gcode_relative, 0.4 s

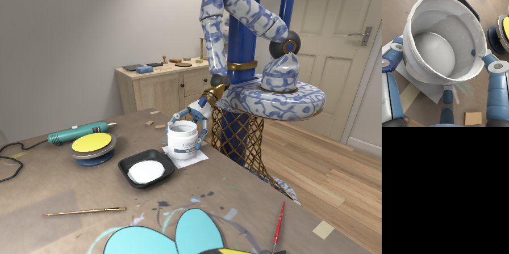R 35 -470 47, 15 -79 -59, -97 -23 7, 92, tips 0 -73 149, 42 32 152, -27 23 154. Camera 572 -791 400, -74 49 -45, 57 82 -3

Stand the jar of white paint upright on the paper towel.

G91 G1 X-0.4 Y0.8 Z0.5 A0.0 B0.0 C0.0 S107.3
M100 (thumb) 0.0 -35.2 -6.4
M100 (index) 24.9 24.2 -1.3
M100 (middle) -14.2 22.9 1.4
